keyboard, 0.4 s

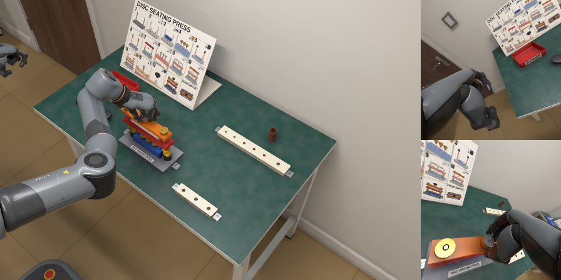R -219 1038 909, -1 100 0, 98 1 22, 21, tips 13 26 123, 25 66 125, 6 61 124, -14 42 57. L -709 1018 1119, 1 100 0, -48 0 -88, 19, tips 17 -22 108, 26 -70 109, 6 -44 75, -13 -40 67. Base. Camera 1222, 0 79 62, 100 0 0

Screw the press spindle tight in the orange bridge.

R> z25 thumb 1 -12 0 index 1 12 -1 middle 0 20 0 ring 0 0 5
